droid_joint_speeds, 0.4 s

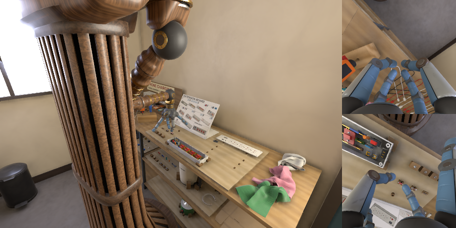R joints 82 -48 -82 99 -48 -89 -64, 493 93 90, 1 -2 -100, 50 87 -1, 33, tips 0 -26 179, 142 0 162, 0 27 179, -144 0 159. L joints 89 79 -117 94 76 -64 1, 495 653 129, 0 0 -100, -98 18 0, 24, tips 0 22 179, 21 0 179, 0 -21 179, -22 0 179. Torso joints 510. Camera -393 -626 677, 72 58 -37, 63 -78 0

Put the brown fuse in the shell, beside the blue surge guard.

[0.40, -0.01, -0.44, -0.66, -0.05, 0.17, -0.26, 0.83, 0.000, 0.000, 0.000, -0.003, 0.000, 0.002, 0.000, 0.000, 0.000, 0.000, 0.000, 0.000, 0.00, 0.00, 0.00, 0.00, 0.00, 0.00, 0.00, 0.88, 0.000, 0.000, 0.000, 0.000, 0.000, 0.000, 0.000, 0.000, 0.000, 0.000, 0.000, 0.000, 0.001]
